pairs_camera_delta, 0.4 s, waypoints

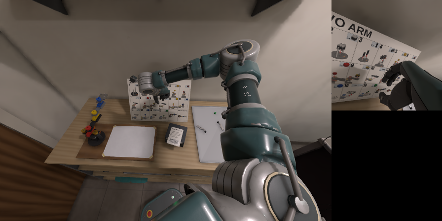R -34 -60 664, 0 64 77, 53 -65 54, 22, tips 15 28 123, 24 66 125, 6 65 125, -10 40 66, -21 39 59. Base. Head -29 50. Camera 687, 0 -64 -77

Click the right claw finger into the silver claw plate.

position x=+94 y=+28 z=+8 rotation rx=-0.3 ry=-19.3 rz=-23.0 grip=+1 thumb thumb_x=-1 thumb_y=-1 thumb_z=+1 index index_x=+0 index_y=+0 index_z=+1 middle middle_x=+0 middle_y=+1 middle_z=+0 ring ring_x=-1 ring_y=+0 ring_z=+0 little little_x=+0 little_y=+1 little_z=+0 | base forward=+0 left=+0 turn_left=+0.0 | head pan=+0.1 tilt=+0.0
